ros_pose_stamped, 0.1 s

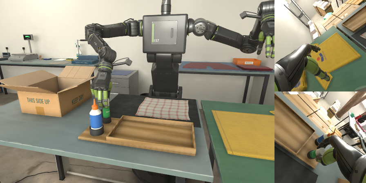R 625 -187 93, -2 -3 -100, 99 11 -3, 23, tips 14 27 124, 24 64 126, 6 65 125, -10 43 56, -22 42 51. L 372 476 292, 0 0 -100, -100 0 0, 96, tips 15 12 123, 23 -106 124, 6 -106 125, -10 -40 67, -22 -39 60. Base. Camera 1274 119 373, -92 -23 -31, -24 97 -1
right_pose: {position: {x: 0.6247, y: -0.1868, z: 0.0933}, orientation: {x: -0.669, y: -0.743, z: 0.018, w: 0.000}}
right_gripper: {position: 0.0227}
right_thumb: {thumb_x: 0.0143, thumb_y: 0.0269, thumb_z: 0.1242}
right_index: {index_x: 0.0236, index_y: 0.0642, index_z: 0.1256}
right_middle: {middle_x: 0.0061, middle_y: 0.0651, middle_z: 0.1251}
right_ring: {ring_x: -0.0104, ring_y: 0.0432, ring_z: 0.0556}
right_little: {little_x: -0.0222, little_y: 0.0420, little_z: 0.0506}
left_pose: {position: {x: 0.3715, y: 0.4764, z: 0.2921}, orientation: {x: 0.707, y: -0.707, z: 0.000, w: 0.001}}
left_gripper: {position: 0.0960}
left_thumb: {thumb_x: 0.0151, thumb_y: 0.0123, thumb_z: 0.1230}
left_index: {index_x: 0.0232, index_y: -0.1055, index_z: 0.1243}
left_middle: {middle_x: 0.0059, middle_y: -0.1061, middle_z: 0.1253}
left_ring: {ring_x: -0.0102, ring_y: -0.0403, ring_z: 0.0666}
left_little: {little_x: -0.0217, little_y: -0.0391, little_z: 0.0601}
base: {forward: 0.0000, left: 0.0000, turn_left: 0.000}

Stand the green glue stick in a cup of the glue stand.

right_pose: {position: {x: 0.6248, y: -0.1870, z: 0.0931}, orientation: {x: -0.669, y: -0.743, z: 0.018, w: 0.000}}
right_gripper: {position: 0.0081}
right_thumb: {thumb_x: 0.0153, thumb_y: 0.0349, thumb_z: 0.1232}
right_index: {index_x: 0.0226, index_y: 0.0592, index_z: 0.1245}
right_middle: {middle_x: 0.0061, middle_y: 0.0611, middle_z: 0.1241}
right_ring: {ring_x: -0.0102, ring_y: 0.0426, ring_z: 0.0559}
right_little: {little_x: -0.0218, little_y: 0.0420, little_z: 0.0505}
left_pose: {position: {x: 0.3714, y: 0.4764, z: 0.2921}, orientation: {x: 0.707, y: -0.707, z: 0.000, w: 0.001}}
left_gripper: {position: 0.0879}
left_thumb: {thumb_x: 0.0151, thumb_y: 0.0013, thumb_z: 0.1240}
left_index: {index_x: 0.0232, index_y: -0.0905, index_z: 0.1253}
left_middle: {middle_x: 0.0059, middle_y: -0.0941, middle_z: 0.1253}
left_ring: {ring_x: -0.0102, ring_y: -0.0405, ring_z: 0.0665}
left_little: {little_x: -0.0214, little_y: -0.0391, little_z: 0.0600}
base: {forward: 0.0000, left: 0.0002, turn_left: 0.000}
